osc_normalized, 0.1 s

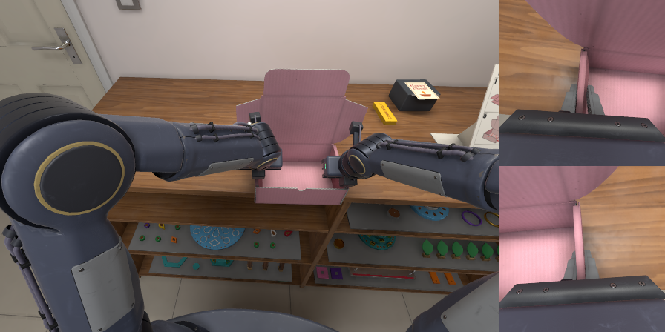R 508 -205 23, 51 2 -86, 5 -100 0, 9. L 505 11 44, 53 1 -85, 5 -100 2, 17. Base. Camera 50 4 548, 67 5 -74, 7 -100 0

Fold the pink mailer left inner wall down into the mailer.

[0.000, 0.002, 0.000, 0.000, 0.000, 0.000, 1.00, 0.000, 0.000, 0.000, 0.000, 0.000, 0.000, 1.00, 0.000, 0.000, 0.000]
